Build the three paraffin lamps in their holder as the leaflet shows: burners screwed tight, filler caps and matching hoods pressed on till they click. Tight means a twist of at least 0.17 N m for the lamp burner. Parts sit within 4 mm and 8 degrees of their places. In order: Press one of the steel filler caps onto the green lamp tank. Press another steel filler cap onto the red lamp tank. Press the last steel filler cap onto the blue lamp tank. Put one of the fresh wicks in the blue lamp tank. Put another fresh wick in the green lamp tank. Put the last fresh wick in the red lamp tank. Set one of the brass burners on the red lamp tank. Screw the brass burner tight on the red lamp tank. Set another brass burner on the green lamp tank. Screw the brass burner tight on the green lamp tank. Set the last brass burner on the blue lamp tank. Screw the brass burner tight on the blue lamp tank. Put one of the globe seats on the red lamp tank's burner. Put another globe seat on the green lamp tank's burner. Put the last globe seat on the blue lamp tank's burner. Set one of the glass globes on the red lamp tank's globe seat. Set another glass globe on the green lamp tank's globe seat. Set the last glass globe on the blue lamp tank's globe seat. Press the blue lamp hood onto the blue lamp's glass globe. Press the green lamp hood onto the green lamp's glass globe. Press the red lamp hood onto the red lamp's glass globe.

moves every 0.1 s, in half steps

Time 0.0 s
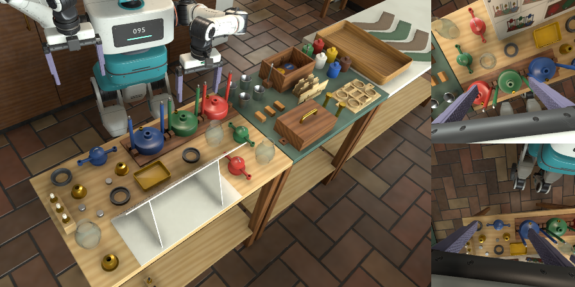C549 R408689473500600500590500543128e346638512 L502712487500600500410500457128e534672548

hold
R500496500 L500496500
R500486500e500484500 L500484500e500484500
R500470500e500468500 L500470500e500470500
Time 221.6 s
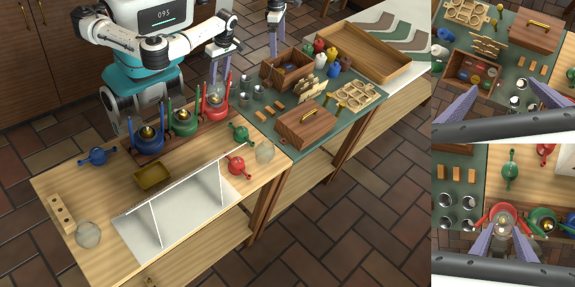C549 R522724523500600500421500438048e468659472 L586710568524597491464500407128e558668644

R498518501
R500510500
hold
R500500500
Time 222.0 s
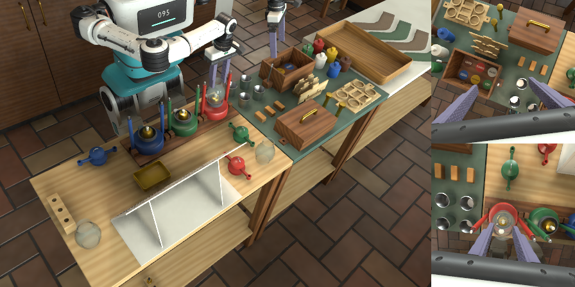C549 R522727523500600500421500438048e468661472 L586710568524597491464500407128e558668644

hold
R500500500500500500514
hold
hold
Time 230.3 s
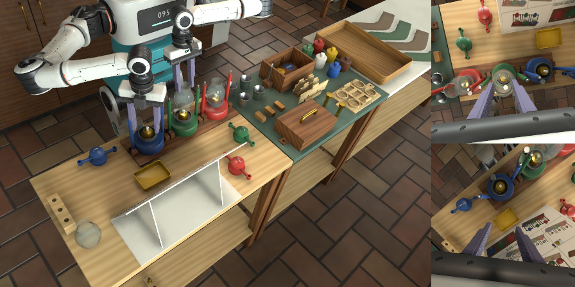C549 R462711441500600500599500489062e389664442 L490713497508599490421500439046e551647539

L499518498
L499532498
L500542500
L500540500
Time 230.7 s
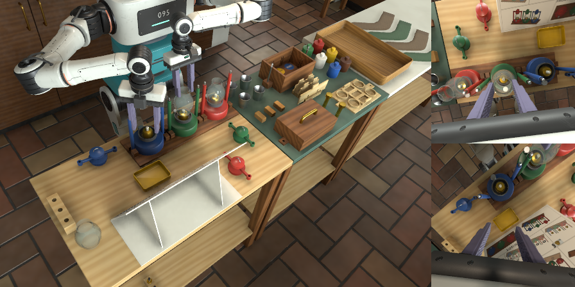C549 R462711441500600500599500489062e389664442 L490720497508599490421500439046e552651538

L500532500
L500524500
L500518500
L498510501
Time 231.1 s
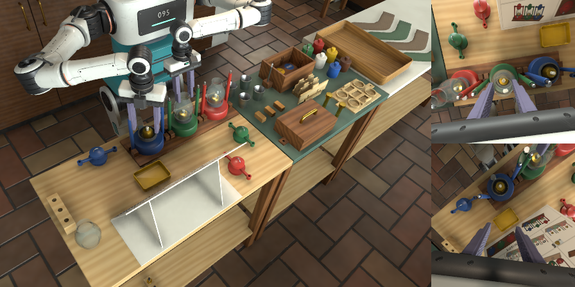C549 R462711441500600500599500489062e389664442 L490726497508599490421500439046e552654538

hold
hold
hold
L500500500500500500516
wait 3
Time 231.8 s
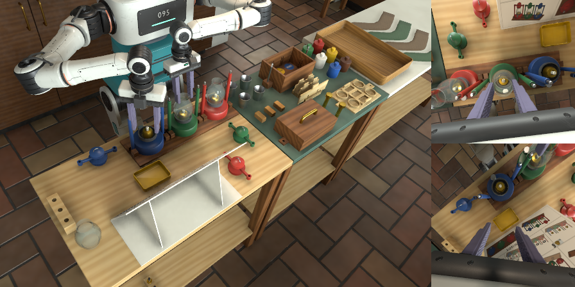C549 R462711441500600500599500489062e389664442 L490727497508599490421500439050e552654538

hold
hold
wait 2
R494502487500502500504 L500486500
R484506470498504501500 L503470501
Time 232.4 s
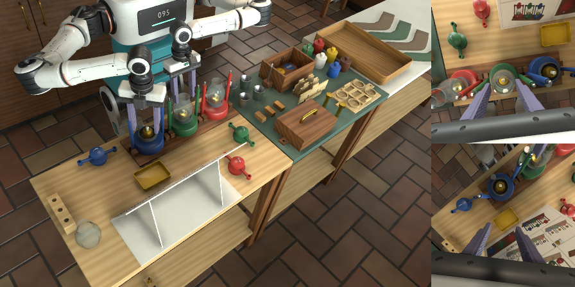C549 R461711440500600500599500489062e389664442 L490725497508599490421500439062e552654538

R469510443498508501500e473500507 L504450507
R460514423498512501500e467502509 L507436516503500501500
R452518411496514501500e470504510 L514444537506498504500
R450518405494518502500e477506507 L523462558508498506500
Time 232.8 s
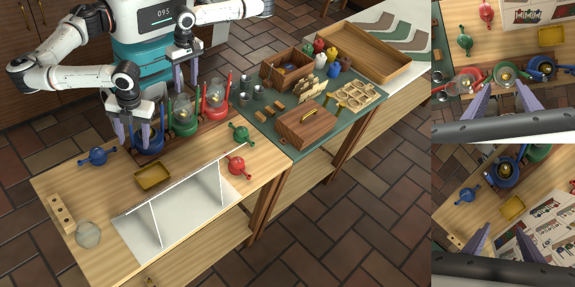C549 R453714424500600498598500481066e383664444 L492713501506599492421500438062e554648542

R450516405492520502500e483506506 L528480573511498509500
R449516403492522502500e490504503 L530492579513498508500
R449518403492522502500e493500504 L524500561510498505500
R447518404492522502500 L516500537505500503500
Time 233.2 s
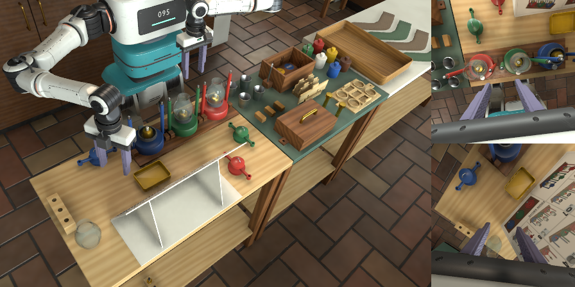C549 R442718403497600495594501465066e380665445 L498711517501600499422500437062e563649553

R449516403492520502500 L508500518
R449518403492518502500 L502500506
R451522407492516502500
R454526412494514502500
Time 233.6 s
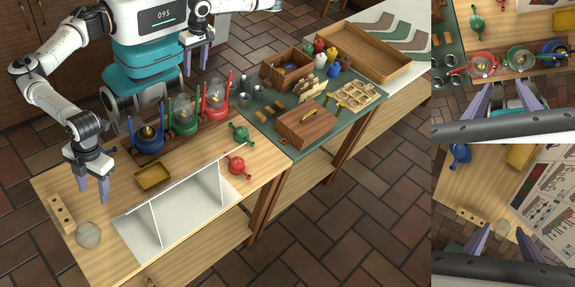C549 R430722382495599491588500452066e384666443 L499711519500600499422500437062e564649555

R466542429496508501500
R478556451
R489552474496500501500
R496538489
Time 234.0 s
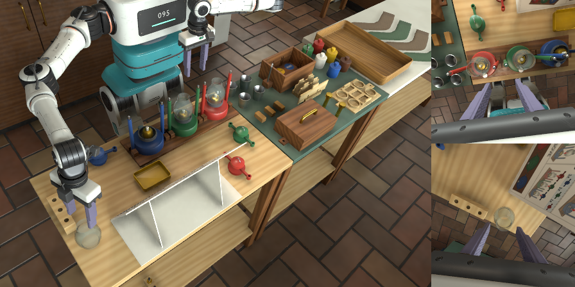C549 R424733371494599491586500448066e390669442 L499711519500600500422500437062e564649555

R501520497
hold
hold
hold
hold
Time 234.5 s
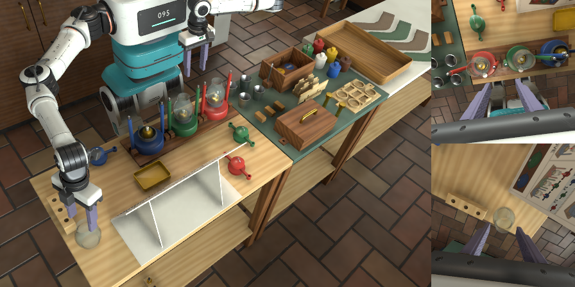C549 R424735370494599489586500449066e390670442 L499711519500600500422500437062e564649555

R501516497
R501532496
R499538496
R499534498
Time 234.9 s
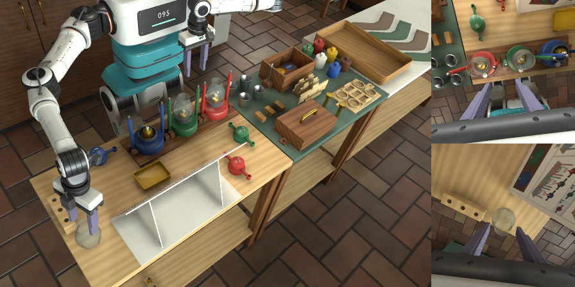C549 R424741370494599490586500449066e391672442 L499711519500600500422500437062e564649555

R500520500
hold
hold
R500500500500500500478
R500500500
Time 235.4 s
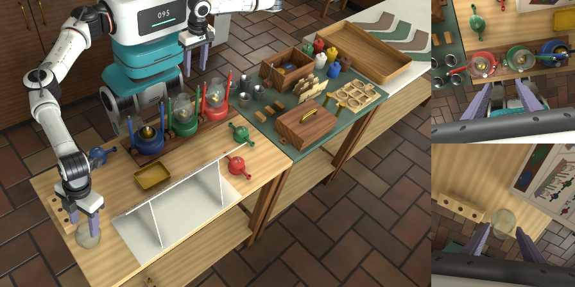C549 R424743370494599489586500449066e391673442 L499711519500600500422500437062e564649555

hold
hold
hold
hold
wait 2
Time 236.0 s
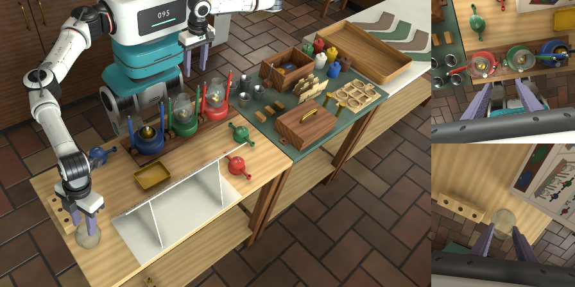C549 R424743370494599489586500449046e391673442 L499711519500600500422500437062e564649555

R500486500
R501468502500502500500
R504440507500504500500
R510418518500506500500
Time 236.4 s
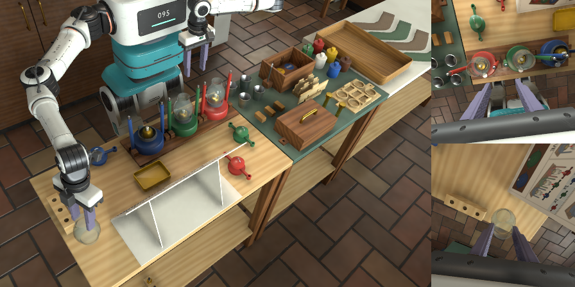C549 R425734371494599490585500447046e391671442 L499711519500600500422500437062e564649555

R521414537500512500500
R529424556500522500500
R536442572500532500500
R542460583502542499500
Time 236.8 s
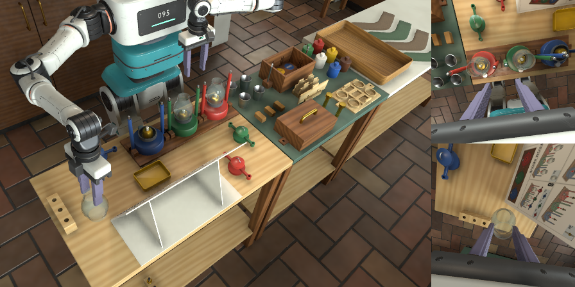C549 R432719384492599490573499431046e386665443 L499711519500600500422500437062e564649555

R546472590502550499500
R547478594502556499500
R547482594502560499500
R549482593502562499500e510482499
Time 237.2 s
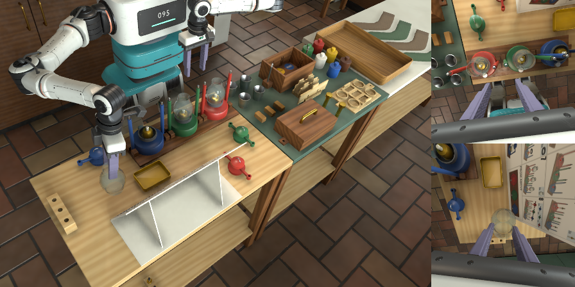C549 R442714404489599494537499407046e385665443 L499711519500600500422500437062e564649555

R550482595502564499500e516468497
R550480595502566499500e518460498
R550482595504568499500e523458499
R550482595504568499500e525472498
